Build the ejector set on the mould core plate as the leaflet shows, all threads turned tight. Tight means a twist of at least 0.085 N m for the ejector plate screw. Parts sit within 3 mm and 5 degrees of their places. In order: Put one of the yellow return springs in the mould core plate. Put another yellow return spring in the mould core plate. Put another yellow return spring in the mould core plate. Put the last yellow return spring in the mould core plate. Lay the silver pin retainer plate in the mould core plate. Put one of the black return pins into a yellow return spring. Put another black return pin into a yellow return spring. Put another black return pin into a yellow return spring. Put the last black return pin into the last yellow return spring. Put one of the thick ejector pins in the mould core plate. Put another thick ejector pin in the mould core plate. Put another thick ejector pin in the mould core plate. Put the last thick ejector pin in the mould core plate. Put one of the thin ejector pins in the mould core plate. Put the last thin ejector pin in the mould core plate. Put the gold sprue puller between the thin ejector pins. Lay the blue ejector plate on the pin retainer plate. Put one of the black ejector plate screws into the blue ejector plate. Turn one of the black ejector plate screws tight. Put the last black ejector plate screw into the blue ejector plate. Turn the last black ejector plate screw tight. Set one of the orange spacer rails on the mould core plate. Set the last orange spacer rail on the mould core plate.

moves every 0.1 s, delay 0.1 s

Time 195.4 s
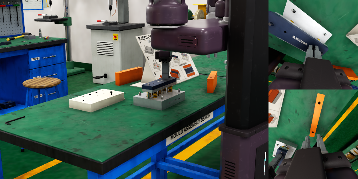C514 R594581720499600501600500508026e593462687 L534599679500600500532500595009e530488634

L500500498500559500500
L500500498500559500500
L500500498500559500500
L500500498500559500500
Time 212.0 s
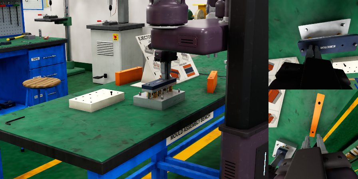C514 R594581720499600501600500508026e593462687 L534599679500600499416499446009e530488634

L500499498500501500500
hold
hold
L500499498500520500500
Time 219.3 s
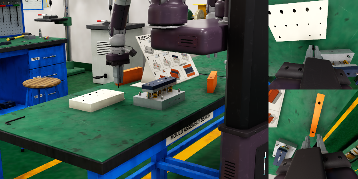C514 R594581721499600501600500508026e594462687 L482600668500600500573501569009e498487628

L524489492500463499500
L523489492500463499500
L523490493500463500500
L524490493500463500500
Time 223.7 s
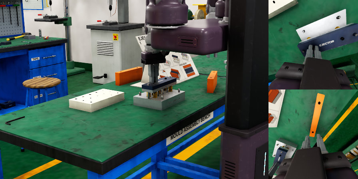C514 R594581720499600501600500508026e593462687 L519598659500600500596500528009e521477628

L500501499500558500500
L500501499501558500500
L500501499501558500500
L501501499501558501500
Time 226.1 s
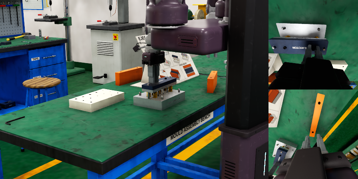C514 R594581720499600501600500508026e593462687 L519598659500600499437499422015e521478628

L500500499500441500500
L500500499500441500500
L500499498500441500500
L500499498500441500500
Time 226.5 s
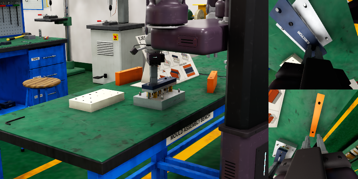C514 R594581721499600501600501508026e593462687 L519598659500600499521499402015e521478628

L500499498500440500500
L500499499500441500500
L500499499500441500500
L500499499500441500500
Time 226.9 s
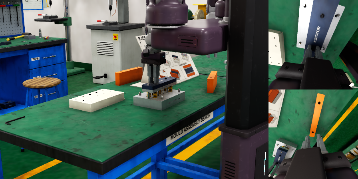C514 R594581720499600501600500508026e593462687 L519598659500600499589500455015e521478628

L500499498500441500500
L500499498500441500500
L500499499501440500500
L500499499501440500500
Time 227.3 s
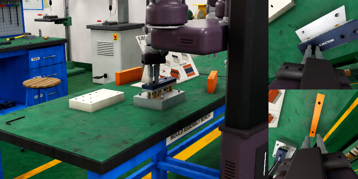C514 R594581721499600501600500508026e593462687 L519598659500600499591500540015e521478628

L500500498500441499500
L500500499500441499500
L500499499500441500500
L500499499500441500500
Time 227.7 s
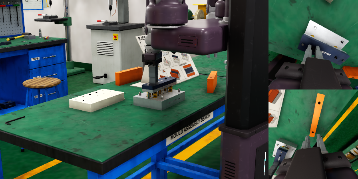C514 R594581720499600501600501508026e593462687 L519598659501600499526501597015e521478628

L500499498500441500500
L500499498500441500500
L500499499500441500500
L500499499500440500500
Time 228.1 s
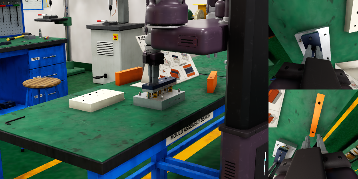C514 R594581721499600501600501508026e593462687 L519598659500600499441501581015e521478628

L500499499500444500500
L500499498500466500500
L500500498500488501500
hold
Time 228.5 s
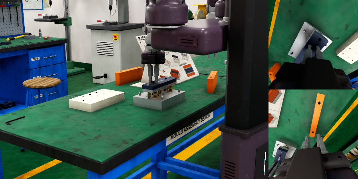C514 R594581721499600501600500508026e593462687 L519598659501600499402501520015e521478628

L500499499
hold
hold
L500499498501500500485
hold
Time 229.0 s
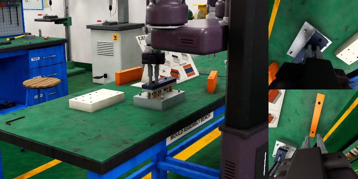C514 R594581721499600501600500508026e593462687 L519598659500600499402500518015e521478628

hold
hold
L500498498500504500500
L500498498500525500500
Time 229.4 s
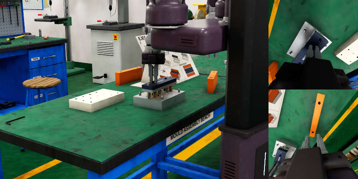C514 R594581721499600501600500508026e593462687 L519598659500600500402500518009e521478628

L500499498500547500500
L500499498500557500500
L500499498500559500500
L500499498500559500500
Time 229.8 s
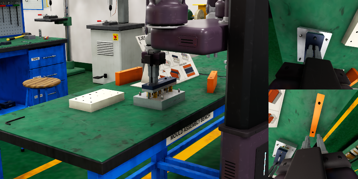C514 R594581721499600501600500508026e593462687 L519598659500600500428500570009e521478628

L500499498500560500500
L500499498500560500500
L500499498500559500500
L500499498500559501500
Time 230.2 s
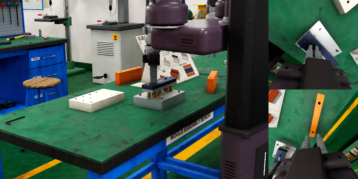C514 R594581721499600501600500508026e593462687 L519598659501600500509500600009e521478628

L500499498500559501500
L500499498500559500500
L500499498500560500500
L500499498500560500500
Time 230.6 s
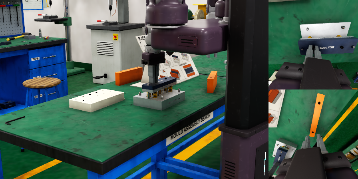C514 R594581721499600501600500508026e593462687 L519598659500600500583500556009e521478628

L500499498500559500500
L500499498500559501500
L500499498500559501500
L500499498500560500500
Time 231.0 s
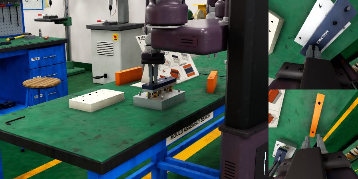C514 R594581721499600501600500508026e593462687 L519598659500600500595500470009e521478628

L500499498500559500500
L500499498500559500500
L500499498500560500500
L500499498500560500500
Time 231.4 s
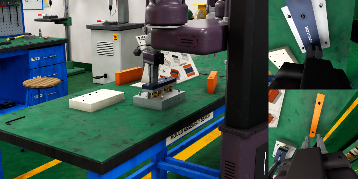C514 R594581721499600501600500508026e593462687 L519598659501600499537499407009e521478628

L500499498501559500500
L500499498501559500500
L500499498500559501500
L500499498500559501500
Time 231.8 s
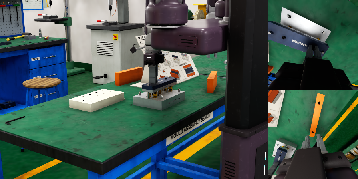C514 R594581721499600501600500508026e593462687 L519598659501600500450500413009e520478628

L500499498500555500500
L500499498500535499500
hold
L500499498500502500500
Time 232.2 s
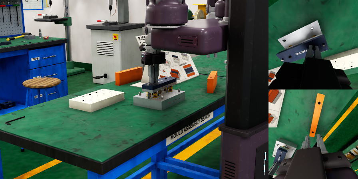C514 R594581721499600501600500508026e593462687 L519598659500600499405500469009e521478628

hold
hold
L500499498500499500510
L500499498500499500507
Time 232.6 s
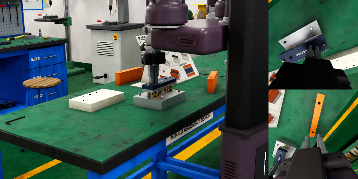C514 R594581721499600501600500508026e593462687 L519598659500600499404500471009e521478628

hold
hold
L500499500500496500500
L500499499500476500500
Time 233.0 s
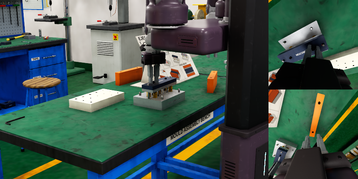C514 R594581720499600501600500508026e593462687 L519598658500600499404500470016e521478628

L500499499500453500500
L500499499500443500500
L500499498500441500500
L500499498500441500500
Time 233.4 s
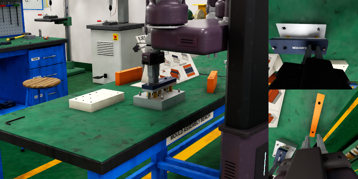C514 R594581721499600501600500508026e593462687 L519598659501600499436500423016e521478628

L500499499500441500500
L500499499500441500500
L500499499500441500500
L500499499500440500500
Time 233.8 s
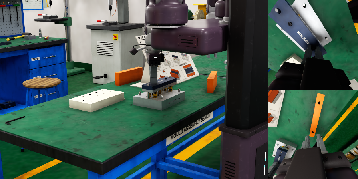C514 R594581721499600501600500508026e593462687 L519598659501600499519499402016e521478628

L500499498500440500500
L500500498500441500500
L500499499500441500500
L500499499500441500500
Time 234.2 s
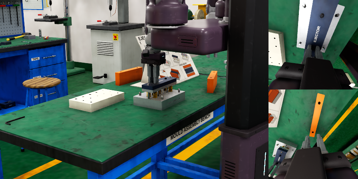C514 R594581720499600501600500508026e593462687 L519598659500600500589500454016e521478628

L500499499500441500500
L500499498500440499500
L500499498500441499500
L500500498500441500500
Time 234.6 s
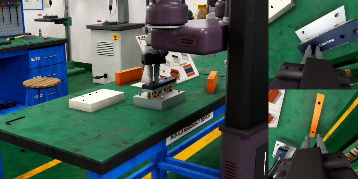C514 R594581721499600501600501508026e593462687 L519598659500600499592500540016e521478628

L500500499500441500500
L500499499500440500500
L500499499500440500500
L500499498500441500500
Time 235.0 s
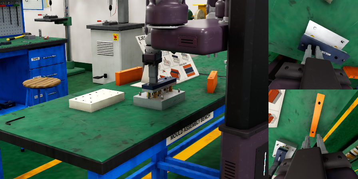C514 R594581721499600501600500508026e593462687 L519598659500600499526501596016e521478628

L500499498500441500500
L500499498501441500500
L500499499501441500500
L500499499500441500500
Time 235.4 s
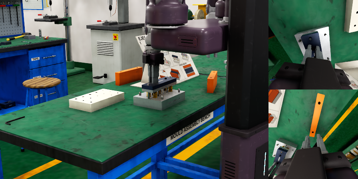C514 R594581721499600501600500508026e593462687 L519598659500600499442501581016e521478628

L500499499500444500500
L500499499500465500500
L500499498500488500500
hold
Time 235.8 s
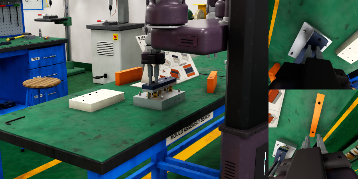C514 R594581721499600501600500508026e593462687 L519598659500600499402501520016e521478628

hold
L500500499500500500484
hold
hold
